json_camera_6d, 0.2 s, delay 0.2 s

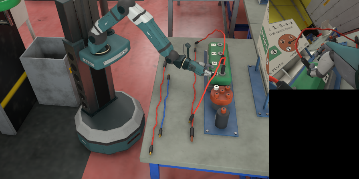R 413 -98 1413, 98 8 16, 8 61 -79, 16, tips 17 25 106, 17 69 108, 6 43 74. Base. Camera 1029, -8 -74 -67
{"arm": {"position": [0.413, -0.098, 1.413], "rotation": [0.156, -0.787, -0.596, 0.079, 0.612, -0.787], "gripper": 0.016, "thumb": [0.017, 0.025, 0.106], "index": [0.017, 0.069, 0.108], "middle": [0.006, 0.043, 0.074]}, "base": [0.000, 0.000, 0.000]}

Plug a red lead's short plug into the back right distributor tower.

{"arm": {"position": [0.357, -0.089, 1.386], "rotation": [0.283, -0.793, -0.540, 0.037, 0.572, -0.820], "gripper": 0.016, "thumb": [0.017, 0.025, 0.106], "index": [0.017, 0.069, 0.107], "middle": [0.006, 0.043, 0.074]}, "base": [0.000, 0.000, 0.000]}
